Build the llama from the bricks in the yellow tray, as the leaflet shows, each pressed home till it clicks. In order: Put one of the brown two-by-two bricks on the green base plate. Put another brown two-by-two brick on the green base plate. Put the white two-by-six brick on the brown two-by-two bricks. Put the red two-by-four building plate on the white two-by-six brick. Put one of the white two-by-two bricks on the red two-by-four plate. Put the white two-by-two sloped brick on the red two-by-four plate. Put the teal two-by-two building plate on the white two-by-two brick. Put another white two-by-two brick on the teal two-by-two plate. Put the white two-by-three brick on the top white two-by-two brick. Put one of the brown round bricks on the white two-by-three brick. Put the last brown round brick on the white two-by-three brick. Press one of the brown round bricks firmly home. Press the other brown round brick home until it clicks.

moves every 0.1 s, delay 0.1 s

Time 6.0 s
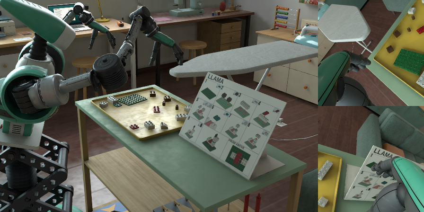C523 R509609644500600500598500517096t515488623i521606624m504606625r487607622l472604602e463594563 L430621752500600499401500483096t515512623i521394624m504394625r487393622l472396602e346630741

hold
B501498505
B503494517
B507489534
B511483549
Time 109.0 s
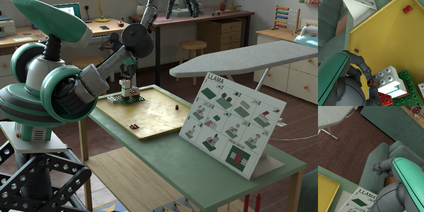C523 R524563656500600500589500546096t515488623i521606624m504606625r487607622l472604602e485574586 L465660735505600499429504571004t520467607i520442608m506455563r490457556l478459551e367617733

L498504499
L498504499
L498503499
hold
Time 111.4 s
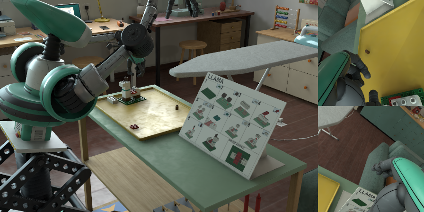C523 R524563656500600500589500546096t515488623i521606624m504606625r487607622l472604602e485574586 L478656728504600500418503557013t518473607i517433608m506457574r490460566l478460558e375615733

L550521477500483500500e539499493
L550520476500483500500l500501501
L550520477500483500500
L551520477500483500500
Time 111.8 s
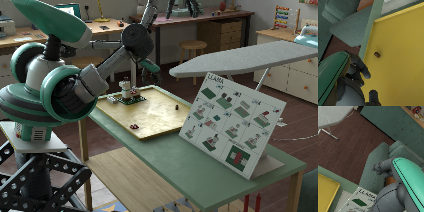C523 R524563656500600500589500546096t515488623i521606624m504606625r487607622l472604602e485574586 L498665718502600500407501536013t518473607i517433608m506457574r490460566l479461559e391615730

L550521477501483500500
L549521477501484500500e548500472
L542522480501485500500
L531522486501487500500
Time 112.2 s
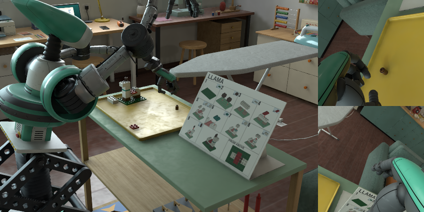C523 R524563656500600500589500546096t515488623i521606624m504606625r487607622l472604602e485574586 L518673708500600501401500514013t518473607i517433608m506457574r490460566l478461560e410616720

L518520491500491500500
L508511497
hold
hold
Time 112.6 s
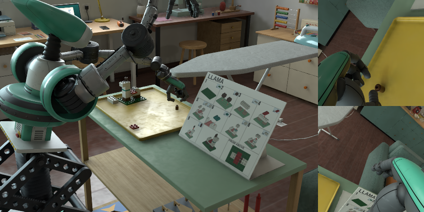C523 R524563656500600500589500546096t515488623i521606624m504606625r487607622l472604602e485574586 L527680704499600501400499502013t518473607i517433608m506457574r490460566l478461560e419618713

L499500500501499500500
L500500500
hold
hold
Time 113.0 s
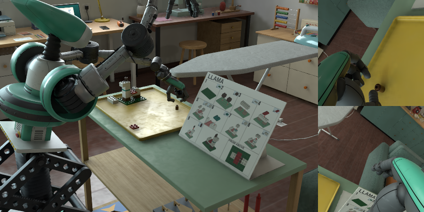C523 R524563656500600500589500546096t515488623i521606624m504606625r487607622l472604602e485574586 L527680704500600501400500501013t518473607i517433608m506457574r490460566l478461560e419618713

L500508501499500500500
L500515502499500501500
L499520502499500501500
L500516501
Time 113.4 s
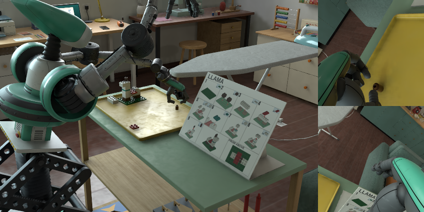C523 R524563656500600500589500546096t515488623i521606624m504606625r487607622l472604602e485574586 L527683704499600500400499501013t518473607i517433608m506457574r490460566l478461560e420620712

L500511500
L500504499
hold
hold
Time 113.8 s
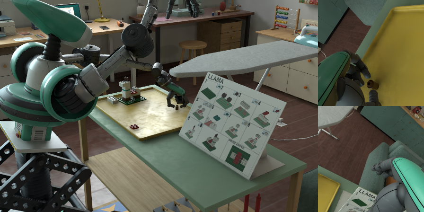C523 R524563656500600500589500546096t515488623i521606624m504606625r487607622l472604602e485574586 L527688705499600500400499501013t518473607i517433608m506457574r490460566l478461560e420622712

L500500500
hold
Lt500497500i500503500
Lt500495500i501505500
Li501505500
